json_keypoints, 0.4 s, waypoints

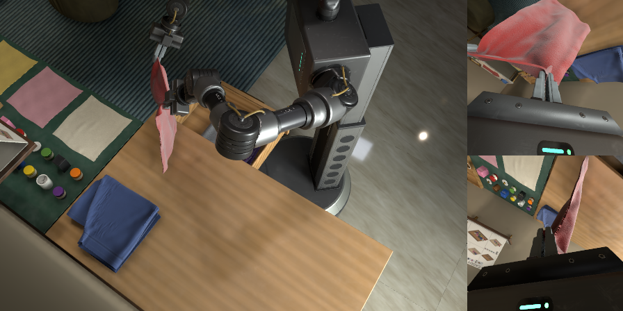R 612 -99 1216, 51 38 -77, -86 13 -50, 3. L 586 101 1217, 52 -34 -79, 12 94 -32, 4. Base. Camera 443 972 2482, -4 -45 -89, -99 13 -3
{"right": {"points": [550.8, -144.8, 1308.7, 621.9, -100.9, 1221.8, 601.9, -97.8, 1210.1]}, "left": {"points": [523.9, 141.5, 1311.1, 587.8, 112.6, 1213.0, 584.8, 89.8, 1220.8]}, "base": [0.0, 0.0, 0.000]}

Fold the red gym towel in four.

{"right": {"points": [535.3, -147.5, 1367.1, 606.2, -104.1, 1279.9, 589.1, -98.9, 1270.9]}, "left": {"points": [527.1, 146.4, 1368.4, 592.9, 114.6, 1272.5, 588.7, 92.7, 1279.7]}}
